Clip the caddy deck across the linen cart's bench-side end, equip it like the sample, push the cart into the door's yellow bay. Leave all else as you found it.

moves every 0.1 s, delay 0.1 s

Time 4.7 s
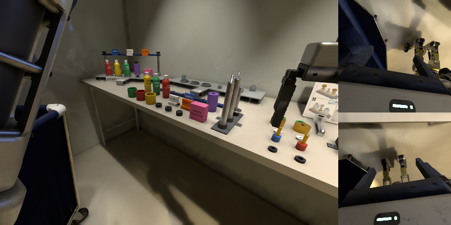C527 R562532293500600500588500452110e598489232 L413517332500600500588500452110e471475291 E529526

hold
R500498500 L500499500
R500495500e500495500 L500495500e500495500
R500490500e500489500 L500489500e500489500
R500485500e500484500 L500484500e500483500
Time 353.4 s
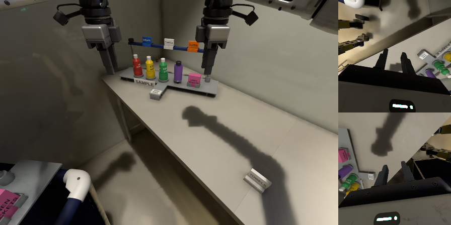C542 R531547353500600500500500400036e574506299 L456547352500600500500500600036e415504292 E500542

R499500500 B500500474
B500500481
L499500500 B500500487
R499500500 L499500499 B500500494
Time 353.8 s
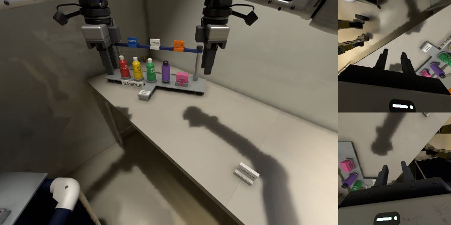C542 R531547353500600500500500400036e575506298 L455547352500600500500500600036e416504293 E500542

hold
hold
hold
hold
R503504496500502500500
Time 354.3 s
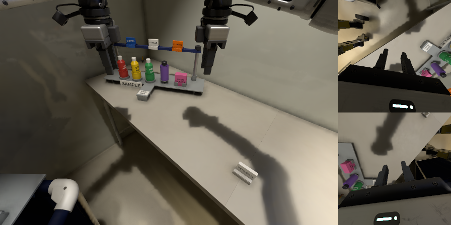C542 R530548353500600500500500400036e575506298 L455547352500600500500500600036e416504293 E500542

R506509491500504500500
R512518483500507500500
R517526475500510500500
R520531470500512500500
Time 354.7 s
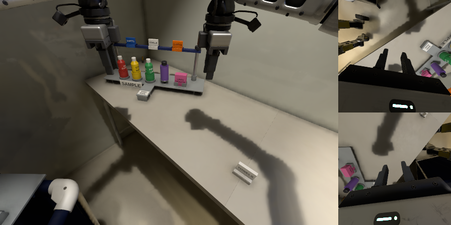C542 R533552349500600501494501400036e581507296 L455547352500600500500500600036e416504293 E500542

R521533467499514500500
R522534467499514500500
R522535466500514501500
R522535466500514500500
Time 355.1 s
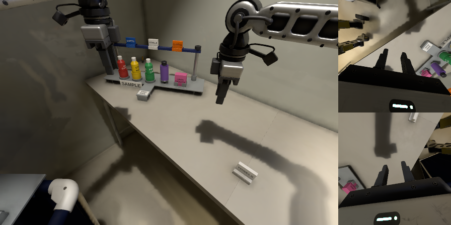C542 R542566335500600500474501403036e598513289 L455547352500600500500500600036e416504293 E500542

R522534466499514500500
R522534466499514500500
R522534467500514500500e526512474
R522535467500514500500e523513474
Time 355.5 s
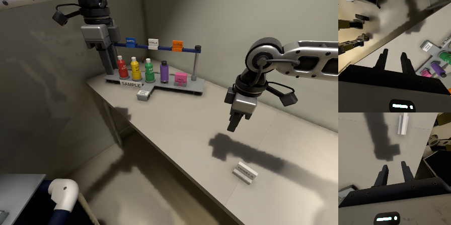C542 R552581320500600500454500411036e611520279 L455547352500600500500500600036e416504293 E500542

R522534467499514500500e521514473
R521532469499513500500
R518527473500511500500
R512520480500508500500
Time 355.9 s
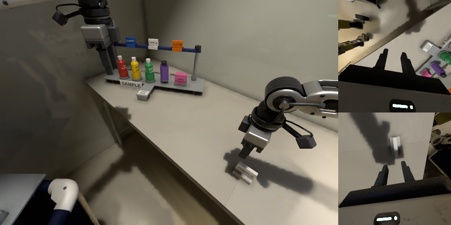C542 R562596306500600500436500423036e621526267 L455547352500600500500500600036e416504293 E500542

R508512488500505500500
R504505495
hold
hold
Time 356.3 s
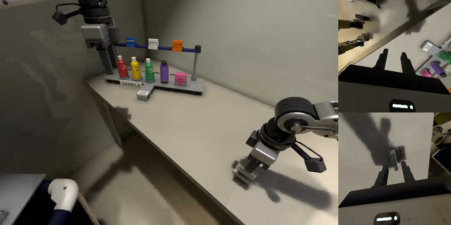C542 R566602300500600501430500429036e624529261 L455547352500600500500500600036e416504293 E500542

R500500500
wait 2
R500506500
R500513500499500500500
R500521500
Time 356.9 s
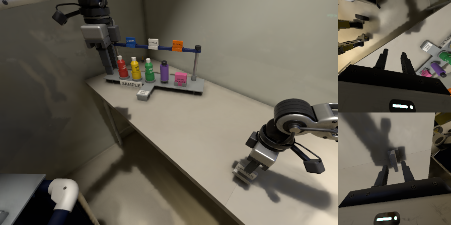C542 R566604300500600500430500429036e624529261 L455547352500600500500500600036e416504293 E500542

R499525501
R500522500
R500515499
R500507500
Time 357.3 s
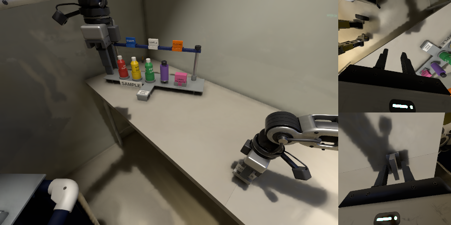C542 R566613300500600499430499429036e623532264 L455547352500600500500500600036e416503293 E500542

hold
R500500500
hold
R500500500500500500464
hold
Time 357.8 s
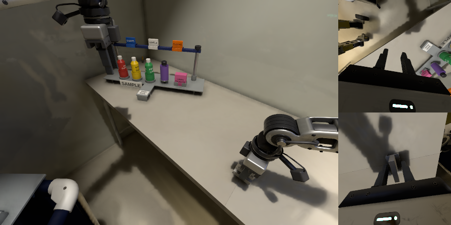C542 R566615300500600500430500429036e622533264 L455547352500600500500500600036e416504293 E500542

hold
hold
R500499500
R499494500 L498500498
R498487502500499500500 L496500496
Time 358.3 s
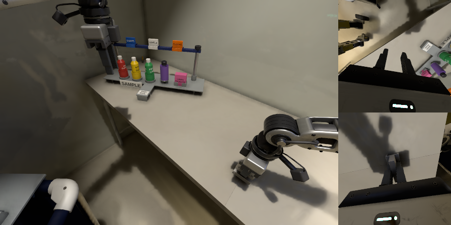C542 R566615300500600499430500429011e622533264 L455547352500600500500500600036e416504293 E500542

R492479506500497500500e497490507 L494500496
R483472512500495500500 L494500496
R475469519500493500500 L492501494
R469469523500491500500 L490501492
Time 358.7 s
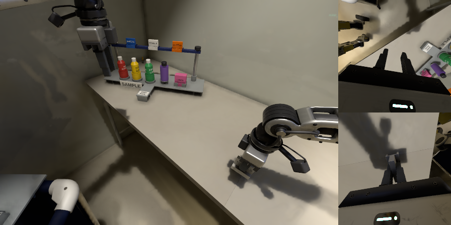C542 R562607303500600500433500426011e621530267 L453548351500600500500500600036e413504292 E500542

R466469525500489500500 L487499490
R466469525500489500500 L486499488
R466469525500490500500e472482527 L485500488
R466468525500490500500 L485500488
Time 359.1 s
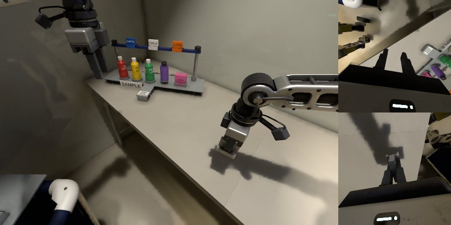C542 R548593313500600499445500416011e610525281 L448548346500600500500500600036e407504288 E500542

R466468525500489500500 L484500487
R466469525500489500500 L483499486
R467469525501490500500 L482500485
R467469525501490500500 L482500485
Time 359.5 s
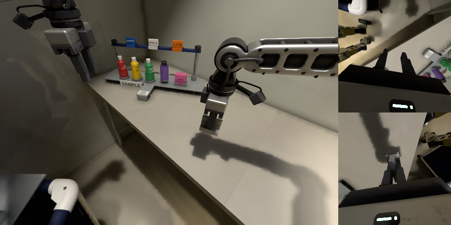C542 R532578324500600499460499409011e596517292 L441547340500600500500500600036e399505283 E500542

R466469525500490500500 L483500486
R466469525500490500500 L484500488
R466469525501489501500 L485500488
R467469525501489501500 L486500488
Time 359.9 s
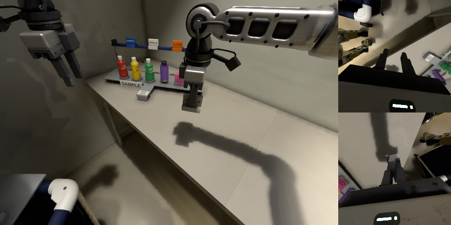C542 R519566334501600499472499404011e579512298 L434547335500600500500500600036e392506276 E500542

R467469525500490500500 L487500489
R467469526500490500500 L489500491
R470473523501491500500 L492500494
R475477520501493500500 L495500496
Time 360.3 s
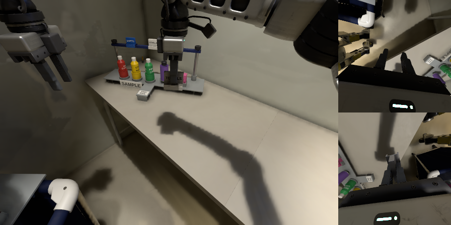C542 R503551346500600499491499400011e557507301 L428547330500600500500500600036e388508272 E500542

R482482515501495500500 L496500496
R488487510501496500500 L495500496
R494493506 L497500497
hold
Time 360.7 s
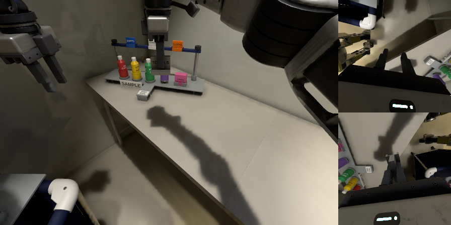C542 R494542353500600499500499400011e536506297 L425547328500600500500500600036e386509270 E500542

L500500500
hold
hold
B500500502
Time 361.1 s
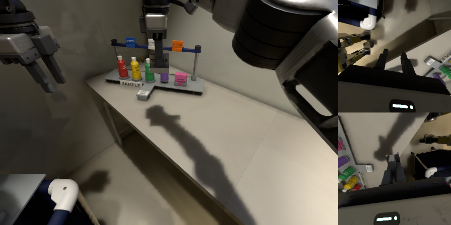C542 R493542353500600500500500400011e534506297 L425547327500600500500500600036e386509269 E500542

B500500507
B500500514
B500500522
R499500500 B500500528
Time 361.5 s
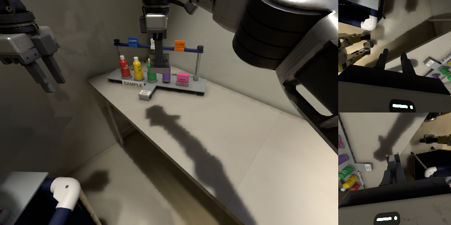C542 R493542353500600500500500400011e534506297 L425547327500600500500500600036e386509269 E500542

B500500534
R499500500 L499500499 B500500540
B500500546
B500500551
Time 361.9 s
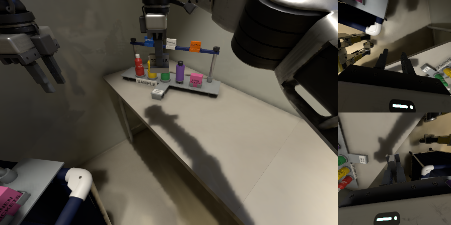C543 R493542353500600500500500400011e533507297 L425547327500600500500500600036e385509269 E500542

B500500556
B500500561
R499500500 B500500566
B500500570
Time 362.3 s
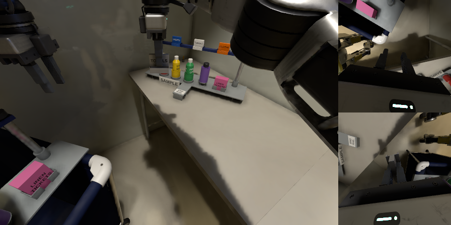C543 R493542353500600500500500400011e533507297 L425547327500600500500500600036e385509269 E500542

R499500500500499500500 B500500573
B500500576
B500500579
L499500499 B500500581
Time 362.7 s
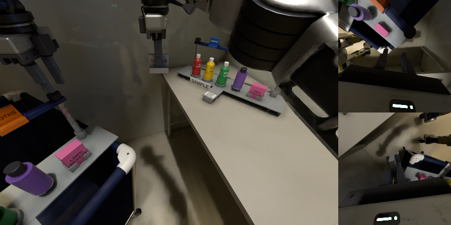C543 R493542353500600499501499400011e532507296 L425547327500600500500500600036e385509269 E500542

B500500582
B500500583
B500500583
B500500583
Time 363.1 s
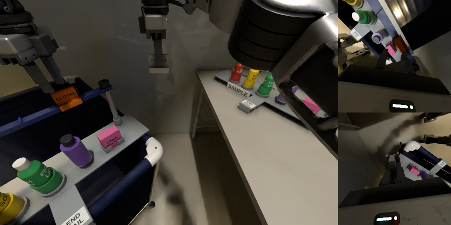C543 R493542353500600499501499400011e532507296 L424547327500600500500500600036e385509269 E500542

B500500582
B500500580
B500500578
B500500576
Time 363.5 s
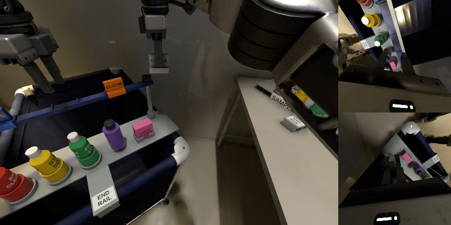C542 R493542353500600499501499400011e532507296 L424547327500600500500500600036e385509269 E500542

B500500574
B500500570
B500500566
L501500501 B500500562
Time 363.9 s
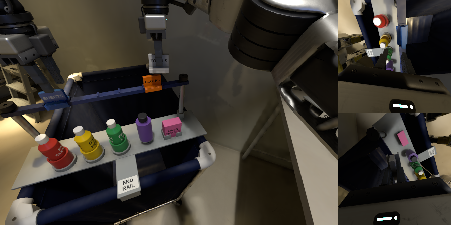C542 R493542353500600500501500400011e532507296 L424547327500600500500500600036e385509269 E500542

B500500557
B500500551
R501500500 B500500546
B500500540
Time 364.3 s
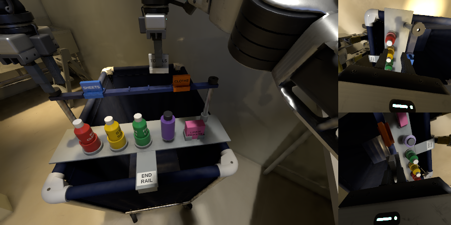C542 R493542353500600500501500400011e532507296 L425547327500600500500500600036e386509269 E500542

B500500534
L501500500 B500500528
R501500500 B500500522
B500500515
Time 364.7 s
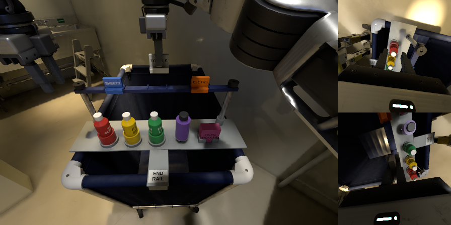C542 R493542353500600500501500400011e533507297 L425547327500600500500500600036e386509269 E500542

R501499500500501500500 L501500501 B500500508
hold
hold
hold
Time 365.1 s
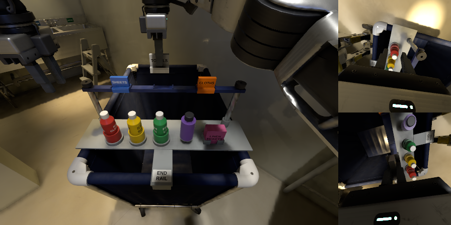C542 R493542353500600500500500400011e533507297 L425547328500600500500500600036e386509269 E500542

hold
R501505500
R503511500
R505519500500501500500
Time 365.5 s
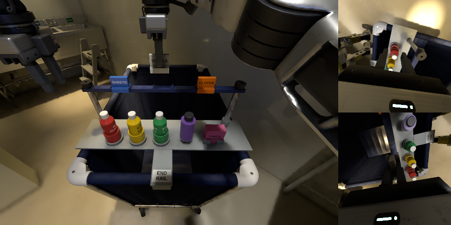C542 R493543353500600500500500400011e534507297 L425547328500600500500500600036e386509269 E500542

R505525500
R503522500500501501500
R501515500
hold
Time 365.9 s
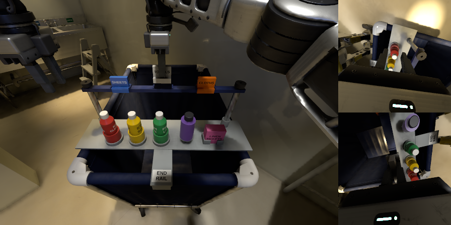C542 R495552353500600500499500400011e542510300 L425547328500600500500500600036e386509269 E500542

R500502500
hold
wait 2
R501503499
R501507499
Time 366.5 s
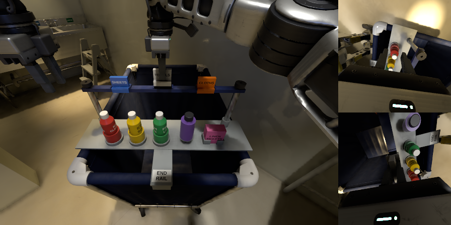C542 R495554353500600500498500400011e543511301 L425547328500600500500500600036e386509269 E500542

R501510500
R500511500
R500511500
R500514500500500499500
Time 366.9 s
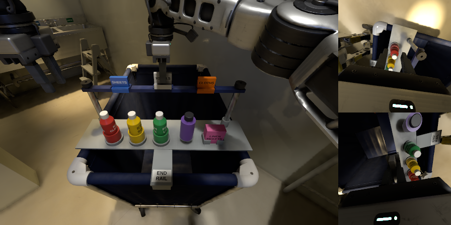C542 R496557353500600500499500400011e545512301 L425547328500600500500500600036e386509269 E500542

R500515500
R500513500
hold
R500507500
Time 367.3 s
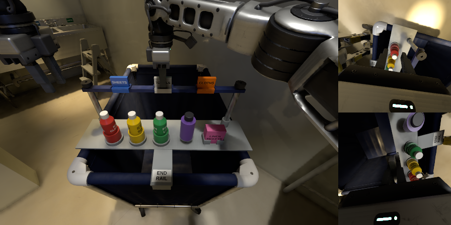C542 R496561353500600500498500400011e546514302 L425547328500600500500500600036e386509269 E500542

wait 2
R500504500
R500502500
R500500500
R500498500
R500497500
hold
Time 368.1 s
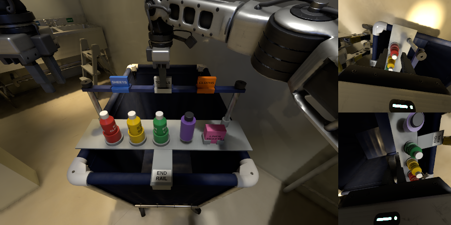C543 R496561353500600500498500400011e546514302 L425547328500600500500500600036e386509269 E500542

hold
R500497500500500500525
hold
hold
hold
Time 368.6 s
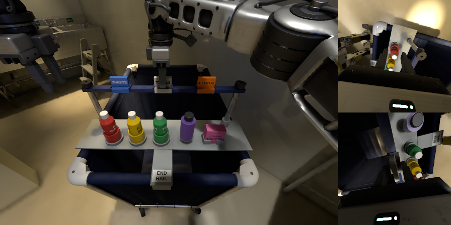C542 R496560353500600500498500400036e545514302 L425547328500600500500500600036e386509269 E500542

R500498500 L501502499500500500530
R500492499 L503504497
R500481499 L505507495
R500469500 L506510494
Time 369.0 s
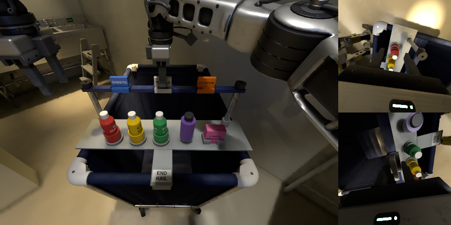C542 R496558353501600500499500400036e545513301 L426548327500600500500500600066e385509269 E500542

R501461499500500500530 L508513492
R502458496 L510517489
R506468490 L512518489
R511489483 L511517490
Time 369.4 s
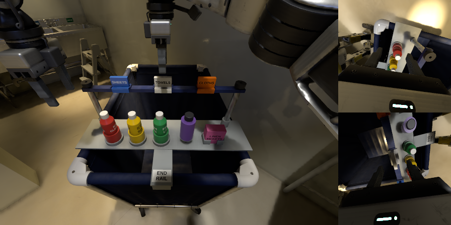C542 R496542352500600500499500400066e540506298 L429554323500600500500500600066e384511268 E500542

R515505479 L511515491
R518512474 L512517489
R521517467 L513521487500501500500
R524522462 L515523485
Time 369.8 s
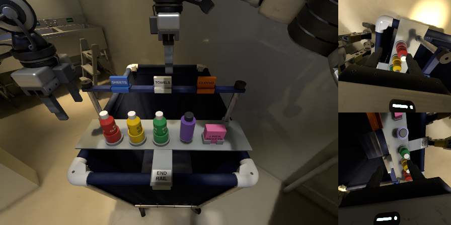C543 R502542343501600500498500400066e557503299 L434561319500600500500500600066e383514268 E500542

R525523460 L516524484
R525523460 L516524485e500503502
R525523460e540506489 L515524485
R525523460e537506487 L515523485
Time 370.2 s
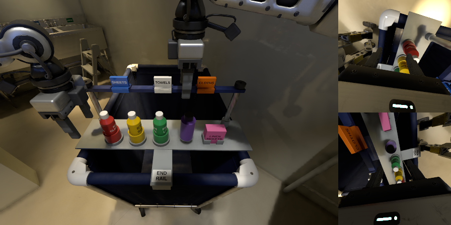C542 R513551326500600501498501400066e578506297 L441572312500600500500500600066e383516269 E500542

R525523461e536508486 L516524485
R525523461 L516524485
R526523461 L516524485
R523526464 L516524485
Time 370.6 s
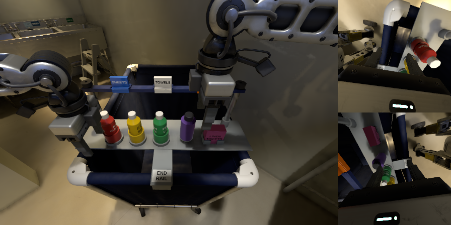C542 R523560311500600501498501400066e594510291 L447581306500600500501500600066e385518272 E500542

R519533471 L515524486500501500500
R513541480 L514524486
R506547491 L513523487
R501550498500499500500e499522505 L510522490
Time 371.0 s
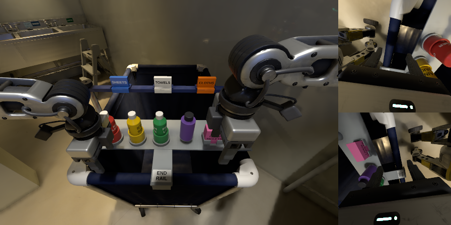C542 R532573297500600500498500400066e604517286 L454592300499600500501500600066e388522277 E500542

R500550500e496521506 L505520495
R500545500 L501518499
R500537500 L500515500
R500528500 L500512500
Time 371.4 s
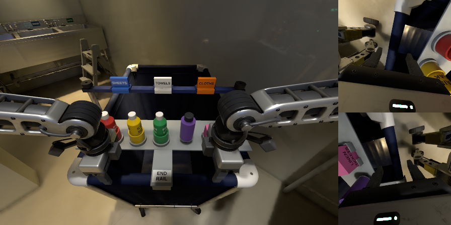C542 R533598295501600500499500400066e603528288 L457603296500600500501500600066e390526281 E500542

R500520500 L500510500
R500512500 L500508500
R500505500
hold
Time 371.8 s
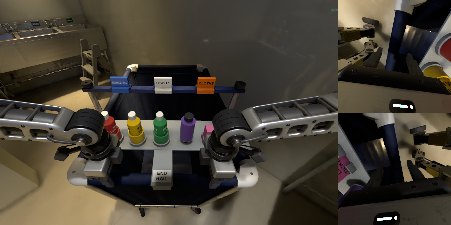C542 R533607295501600500499500400066e602533289 L457607296500600500501500600066e391529281 E500542

hold
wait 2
R500504500 L500504500
R499509500 L500509500
R498517500500501500500 L500517499500500499500e502507502
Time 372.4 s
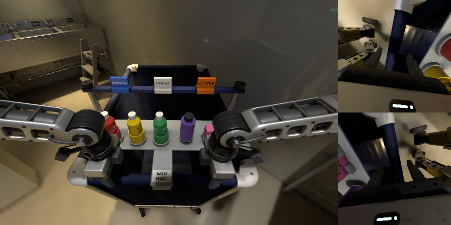C542 R533608295500600500499500400066e602534289 L457608296500600500501500600066e391529282 E500542

R499524500 L500524500e503508504
R500526500e496512502 L500525500
R500523500500500501500e496510501 L500523500
R499517500 L500517500
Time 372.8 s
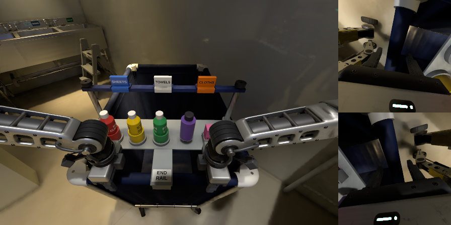C542 R532615295501600500498500400066e600538290 L457615296500600500501500600066e393532283 E500542

R500512500 L500511500
L500505500
hold
R500500500
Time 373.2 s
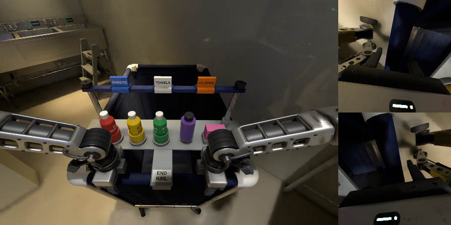C542 R532623295500600500498500400066e599541290 L457622296500600500501500600066e394535284 E500542

R500500500500500500460 L500500500500500500460
R500500500500500500460 L500500500500500500460
R500500500500500500460 L500500500500500500460
R500500500500500500462 L500500501500500500463
